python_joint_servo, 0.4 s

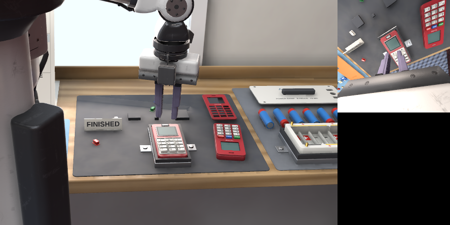R joints -52 106 97 112 77 78 -74, 700 -26 79, 0 0 -100, 28 -96 0, 20. Torso joints 595. Base. Camera -143 -391 554, 82 35 -46, 42 -91 5
arm.servo_j([-0.910, 1.858, 1.692, 1.952, 1.346, 1.359, -1.283])
arm.gripper.move(0.020)
torso.move(0.595)
base.move(0.000, 0.000, 0.000)

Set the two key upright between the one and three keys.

arm.servo_j([-1.051, 1.769, 1.655, 1.846, 1.402, 1.437, -0.241])
